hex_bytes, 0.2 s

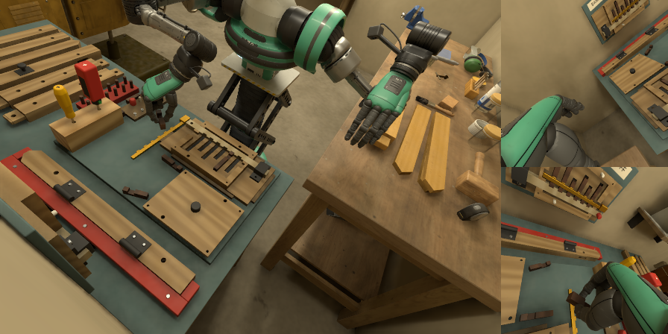R -140 519 547, 0 100 -1, -92 0 -39, 3, tips 15 34 124, 16 58 125, 6 45 63, -10 43 56, -22 42 51. L 352 374 478, 0 100 0, 56 0 83, 96, tips 15 12 123, 21 -106 124, 4 -106 125, -13 -107 122, -28 -104 102. Base. Camera 1515, 16 77 62, 98 -21 0

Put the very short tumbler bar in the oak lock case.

7E57077F97F57F09DDFFA800800800800800800800800800800800800800800800800800800800800800000800800800800800800800800800800800800800800800800800800
